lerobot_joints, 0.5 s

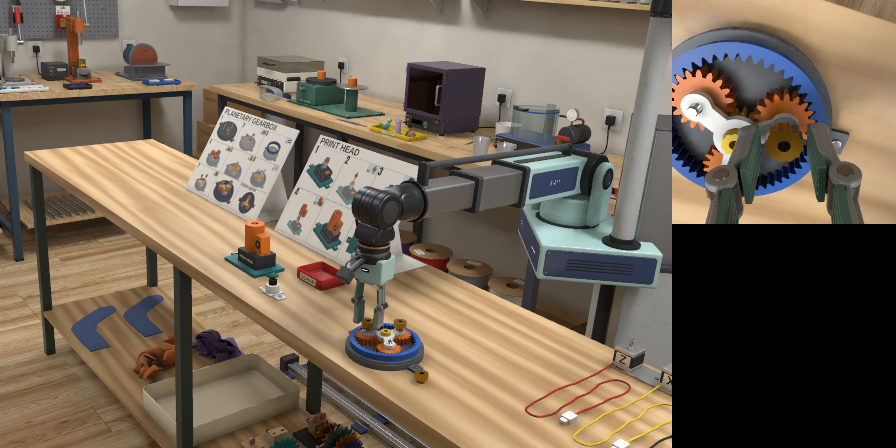R joints -50 93 149 149 0 -93 168, 536 580 65, 0 0 -100, 88 -47 0, 31. Torso joints 613. Base. Camera 504 1917 707, 8 -94 -32, -99 -10 5
{"j1.pos": -50.0, "j2.pos": 93.0, "j3.pos": 149.3, "j4.pos": 149.3, "j5.pos": 0.1, "j6.pos": -93.1, "j7.pos": 167.9, "grip.pos": 33, "t1.pos": 612.7, "forward.pos": 0.0, "left.pos": 0.0, "turn_left.pos": 0.0}

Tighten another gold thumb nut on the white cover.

{"j1.pos": -50.0, "j2.pos": 93.0, "j3.pos": 149.4, "j4.pos": 149.3, "j5.pos": 0.0, "j6.pos": -93.1, "j7.pos": 119.3, "grip.pos": 33, "t1.pos": 612.7, "forward.pos": 0.0, "left.pos": 0.0, "turn_left.pos": 0.0}
